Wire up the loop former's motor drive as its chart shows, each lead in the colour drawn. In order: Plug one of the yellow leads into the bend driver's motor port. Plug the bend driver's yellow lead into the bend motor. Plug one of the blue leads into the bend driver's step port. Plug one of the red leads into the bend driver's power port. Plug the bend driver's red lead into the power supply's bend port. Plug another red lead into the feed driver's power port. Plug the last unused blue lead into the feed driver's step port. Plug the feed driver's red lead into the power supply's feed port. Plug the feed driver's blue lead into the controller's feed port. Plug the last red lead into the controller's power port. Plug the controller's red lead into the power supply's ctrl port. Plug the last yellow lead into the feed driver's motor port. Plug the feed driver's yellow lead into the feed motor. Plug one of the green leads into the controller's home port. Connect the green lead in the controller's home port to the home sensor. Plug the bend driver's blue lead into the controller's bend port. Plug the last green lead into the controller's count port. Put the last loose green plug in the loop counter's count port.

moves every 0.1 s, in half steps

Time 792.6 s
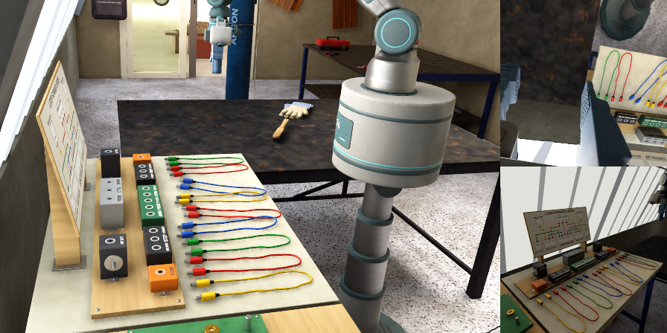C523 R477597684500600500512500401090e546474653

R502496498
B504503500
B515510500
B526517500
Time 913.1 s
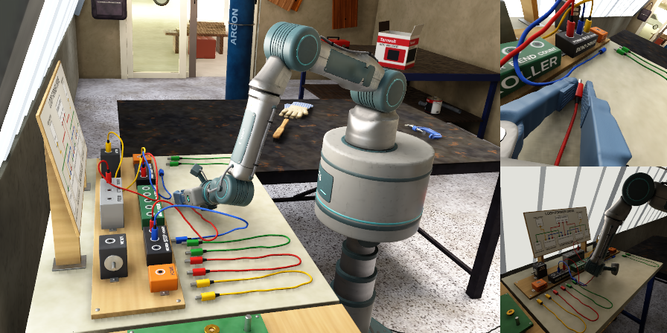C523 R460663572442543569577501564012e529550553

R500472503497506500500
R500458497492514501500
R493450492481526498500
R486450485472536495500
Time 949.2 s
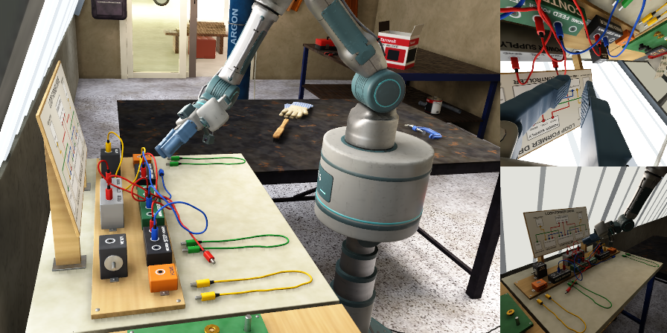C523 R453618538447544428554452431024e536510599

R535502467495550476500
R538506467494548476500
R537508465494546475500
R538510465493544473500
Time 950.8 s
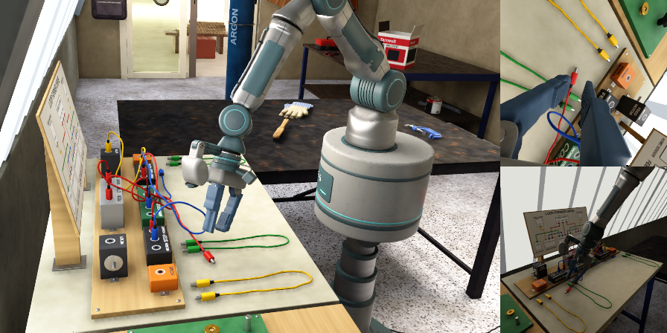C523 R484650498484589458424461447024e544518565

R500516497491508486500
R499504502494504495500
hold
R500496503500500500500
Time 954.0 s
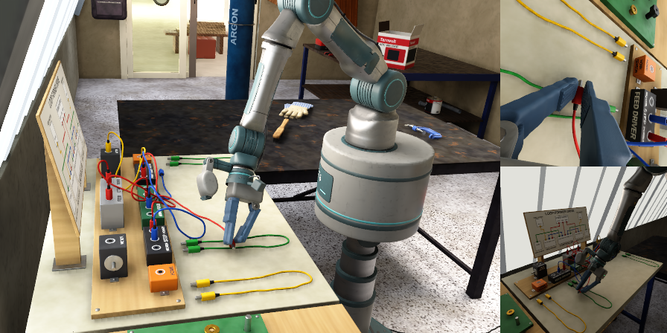C523 R497661506487577438408467478011e536524567

R522498561503534499500
R514500566503534499500
R509502567502532501500
R503502566500530500500
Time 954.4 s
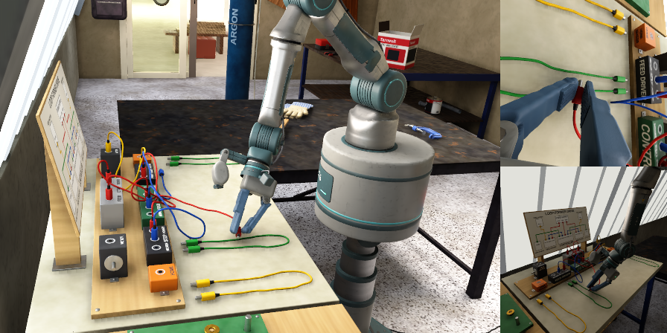C523 R500661520473578444405468501011e538520570

R497502563500528500500
R494504558500526500500
R494508550502520500500
R495512540502516500514
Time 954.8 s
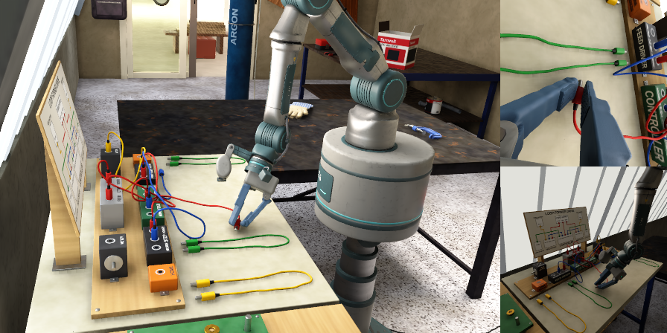C523 R498663532464578449407468517011e536519573

R497508524500510500500
hold
hold
hold
hold
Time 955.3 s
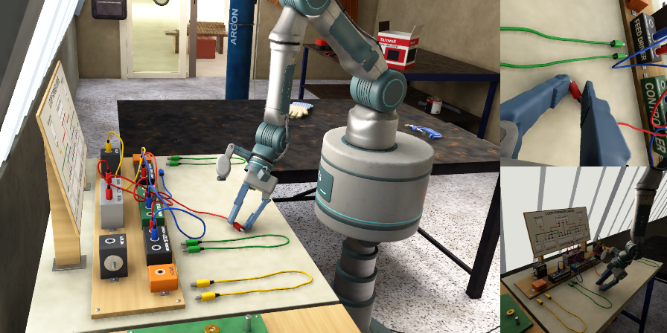C523 R497663534462578450407468521025e535520574

R504504498492488496500
R504504496484476490500
R502504498482472486500
R502504498483472487500
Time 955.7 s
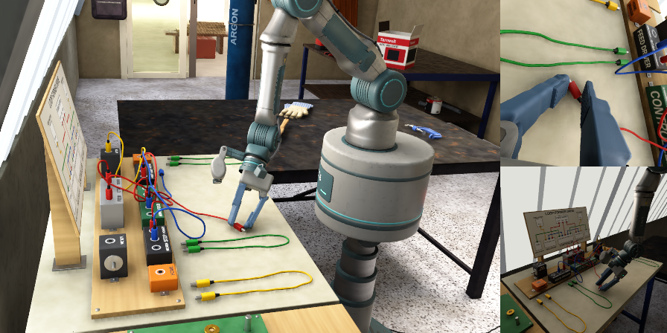C523 R498664533475575439403476510026e530522580

R502502498483472487500
R504502498481472488497
R504500499482472487500
R504498499482470487500
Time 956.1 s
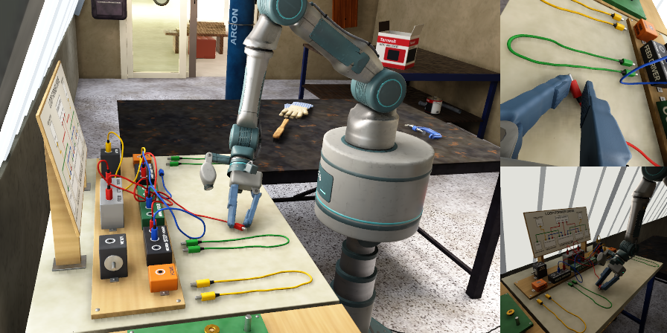C523 R498664532496567426401487493023e522529587

R503496497480470488500
R503496497481472487500
R504494499481474486500
R504494501481474487500
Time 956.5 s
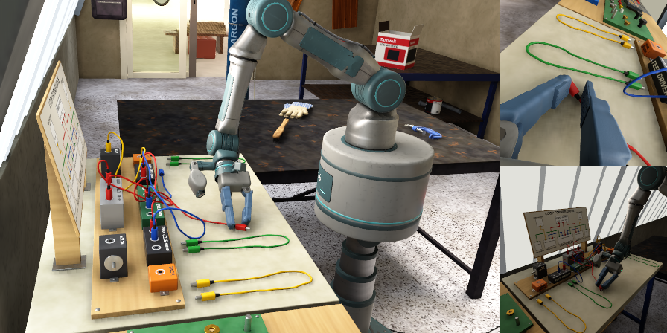C523 R499664532520556419404495473023e515538591

R504496501479472486500
R504496502482474486500
R504496502489484491500
hold
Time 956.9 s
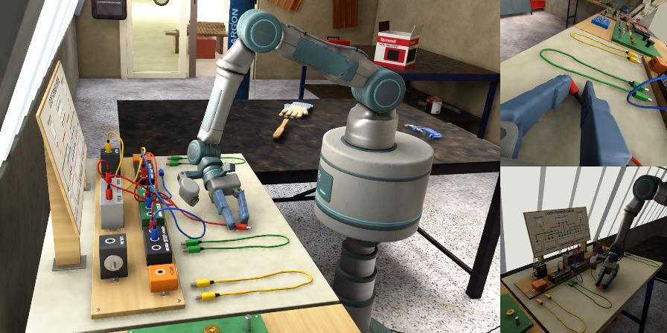C523 R499663532539544419410499457023e510547593

hold
hold
hold
hold
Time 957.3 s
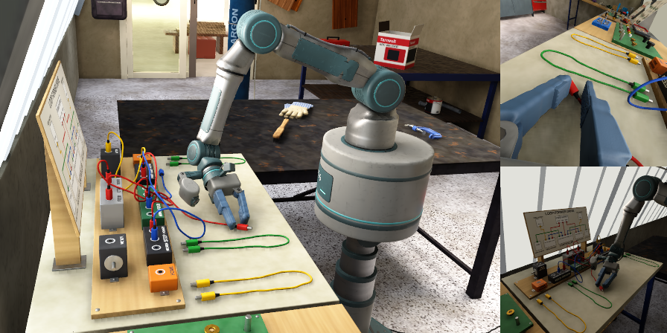C523 R499663532539543419410499457023e510548593

hold
R500498500
hold
hold
hold
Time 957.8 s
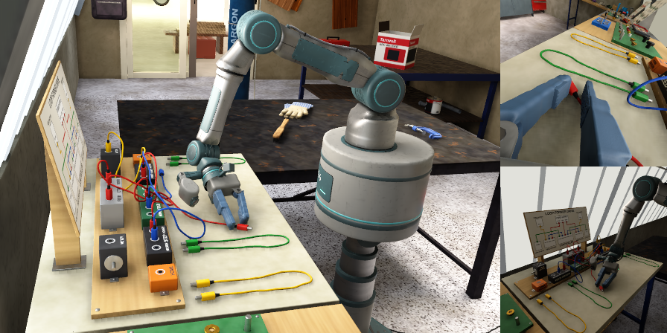C523 R499663532539543419410499457023e510548593

hold
hold
R504498500499488502505
R504498500498476504500
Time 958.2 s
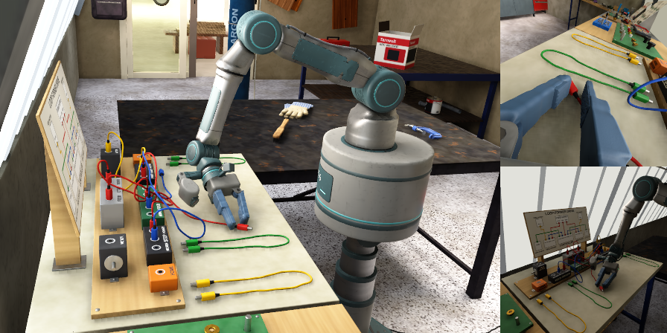C523 R499663532541543420411498454023e510548592

R504496497498470504500
R504496498499470502500
R507496498499472502500
R507496498497472503500
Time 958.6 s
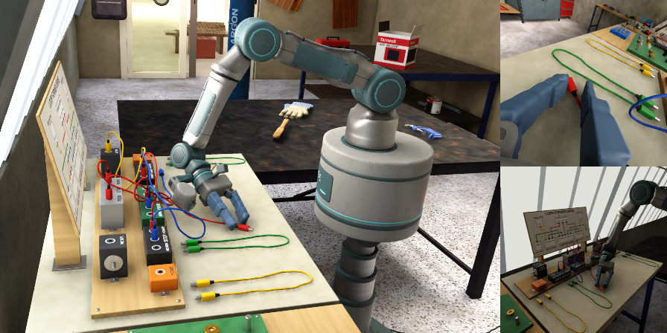C523 R500663531557544430424496435028e509553589

R506496500497470503500
R506496498497472503500
R508496497498484501500
R511498498
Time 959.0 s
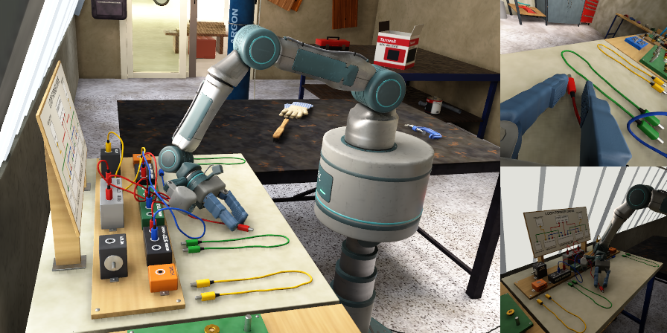C523 R501663530568544441437494422028e509557585

R511496498
R509496499
hold
hold
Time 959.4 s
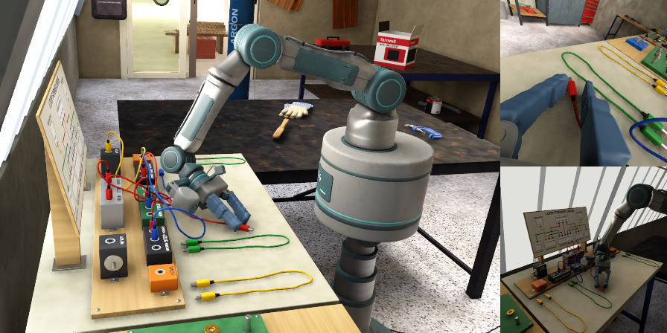C523 R502663530568544441437494423028e509556584

R501498502
hold
R503498501500498500500
R509500503500492500500
R517502504500484500500
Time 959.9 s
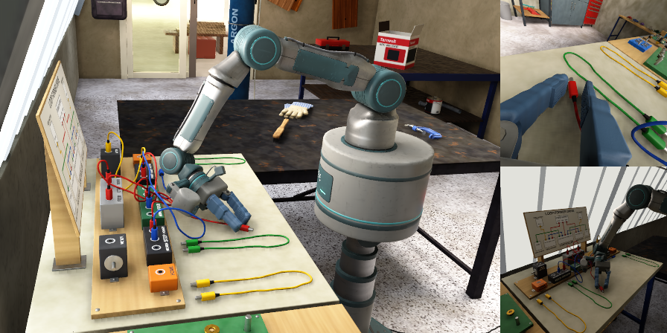C523 R503663530571544444440494420028e509557583

R515502505500486500500
R509502504500490500500
R506500503500494500473
hold
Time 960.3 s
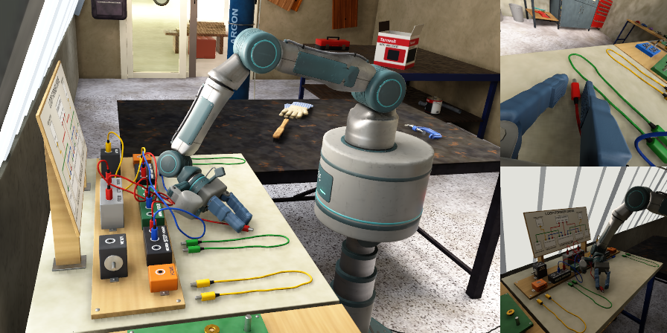C523 R505664531574544449446494416028e509558582

hold
hold
hold
hold
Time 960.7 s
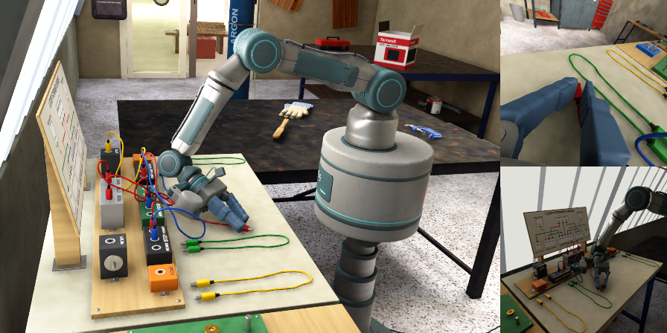C523 R505664531574544449446494416013e509558581

hold
hold
R507494505
R510486511
R513468521
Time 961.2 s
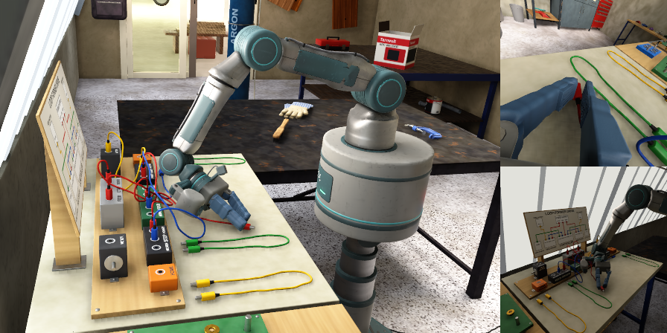C523 R506662532574544449446494416013e510557582

R517452529504498503500
R516442537513494507500
R510438537522490516500
R490434533529486528500
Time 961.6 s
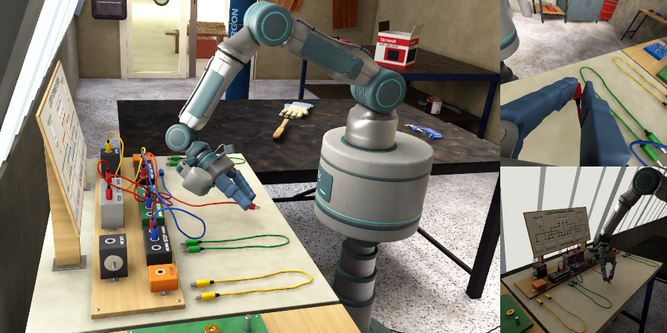C523 R508650539572555458450499414013e515541585

R468434525535486537500
R443434517537488548500
R420434510536492553500
R401436504530498557500
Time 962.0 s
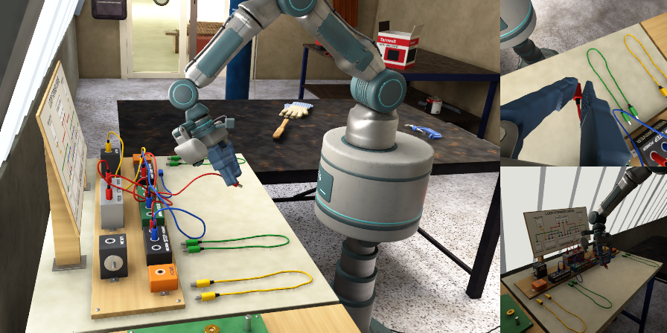C523 R494636542549585480454506411013e529522584

R388440501524502555500
R383444499520504553500
R379450496517506552500
R374454492514508549500
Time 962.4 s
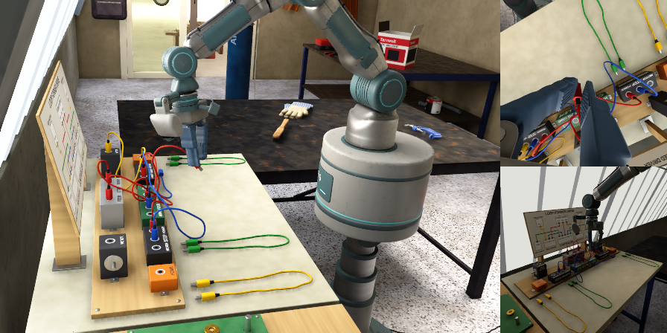C523 R472626542518598492451502413013e535515582

R373458492512510549500
R372464491510512550500
R372470489507512550500
R375482487505510549500
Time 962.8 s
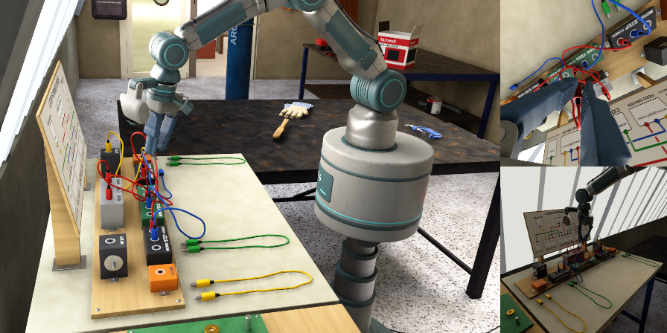C523 R441618540479598500444488418012e534518580

R380498487505508547500
R396518488506506543500
R416534491505506536500
R445544495501502527500
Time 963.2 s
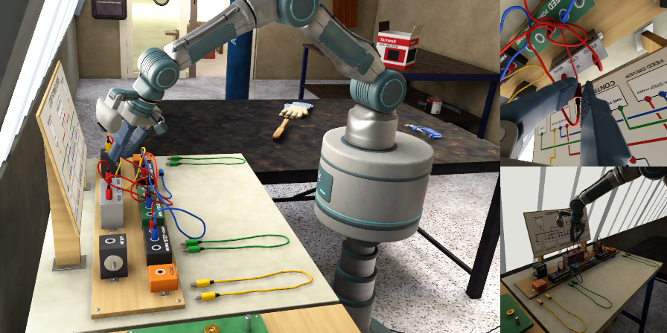C523 R420624537454589505445477420012e528527575

R471546496501500517500
R489534499
R498518501500500503500
R503506503498500501500
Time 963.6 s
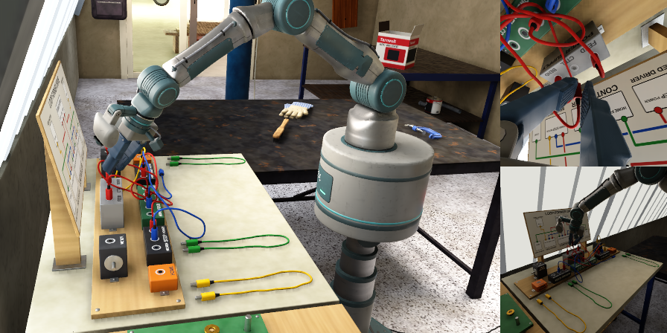C523 R418631537450586506447474420012e526531573

hold
hold
R497508500
R496518498
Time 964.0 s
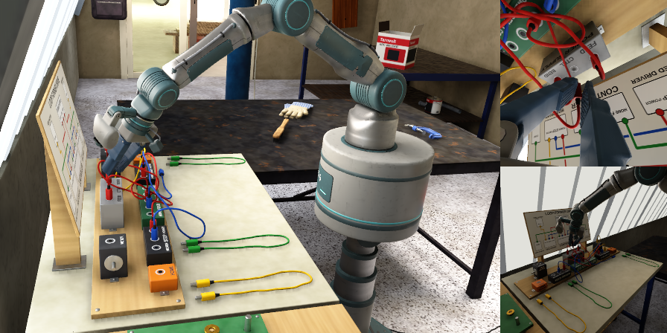C523 R417632537450586505447474420012e525532573

R495524497
R496524498501500502500
R498522501
R503522503
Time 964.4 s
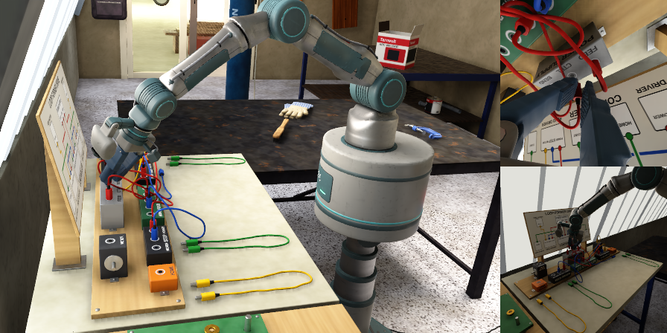C523 R416638536449586506447474419012e523536571

R506514513
R511504522
R511496525
R510496523
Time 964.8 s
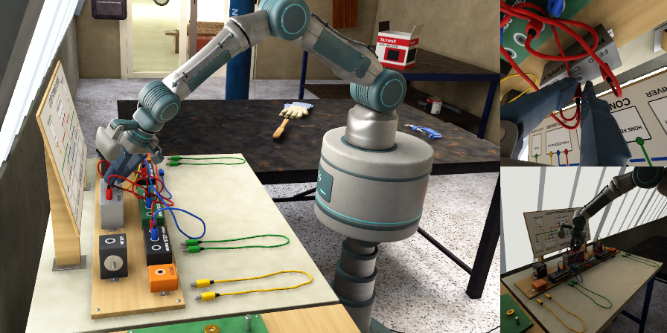C523 R418640540449586506447474419012e524535573

R508498522
R506496519
R503494503
R498492486
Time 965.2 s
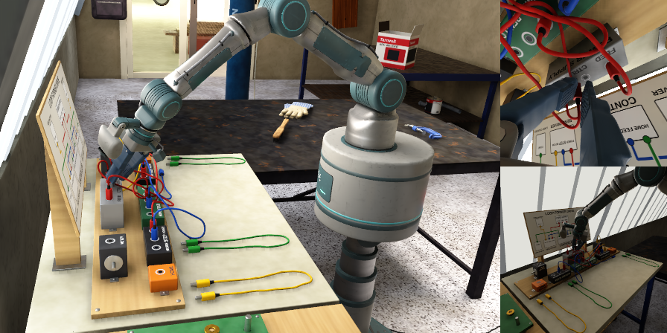C523 R418639541449586506447474419012e524533574

R496492477
R495494478
R497494490
hold
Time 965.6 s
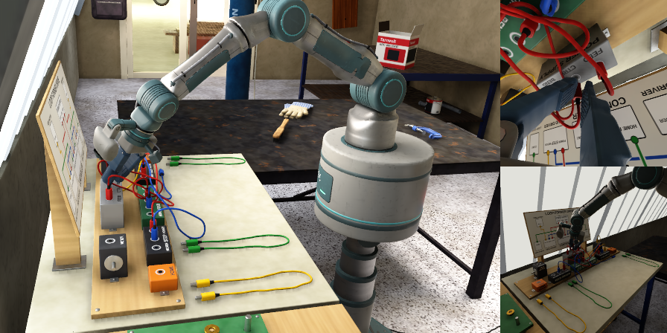C523 R417639537449586506447474419012e523536572

R503496503
hold
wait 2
R506498500
R510498499
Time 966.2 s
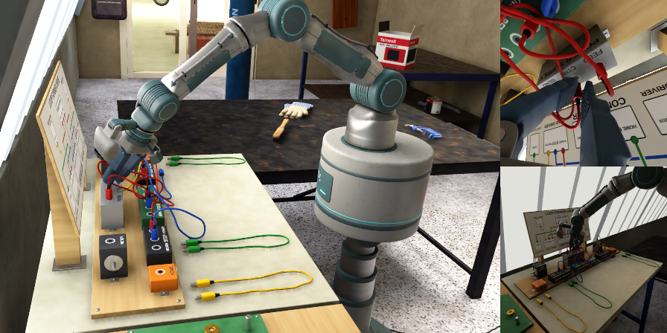C523 R417639537449586506447474420012e524536572

R506502500
R498504504
R495506504
R495502504
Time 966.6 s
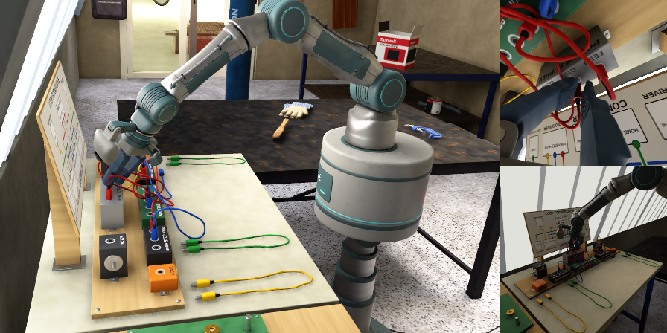C523 R417640537449586506447474419012e523537572

R500504503
R503508503
hold
R504504502499500498500
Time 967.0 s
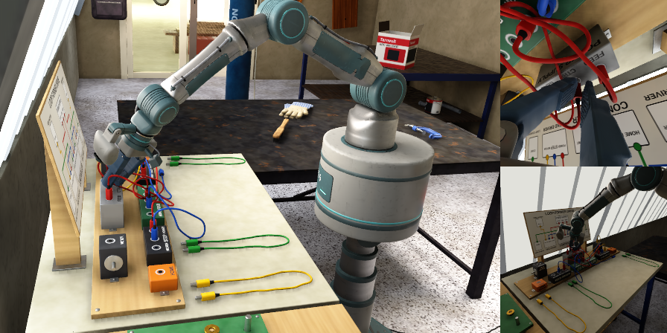C523 R417641537449586506447474419012e523537572

hold
hold
R504508502
R504514502
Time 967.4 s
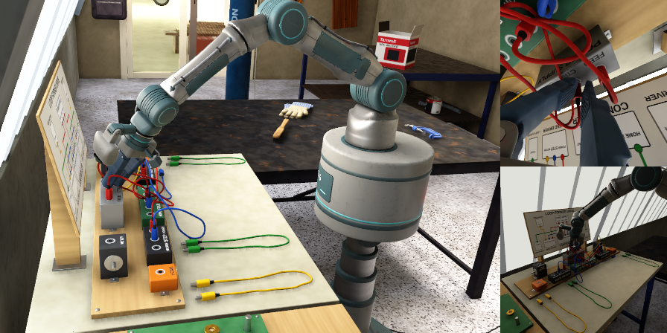C523 R417642537449586506447474419012e523538572

R504516502
R504516502
R504518502
R504518502
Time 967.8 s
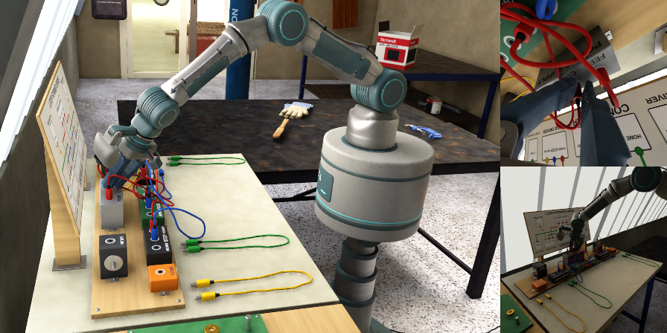C523 R417643537449586506447474419012e522538571

hold
hold
R503504503
R503500503
R503496503
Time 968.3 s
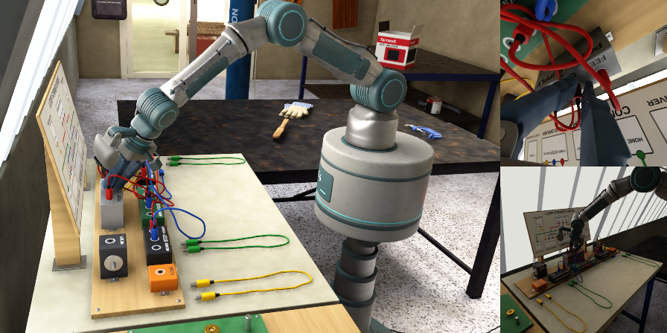C523 R417643537449586506447474419012e522539571

hold
R504494502
hold
hold
R503496503498500501510
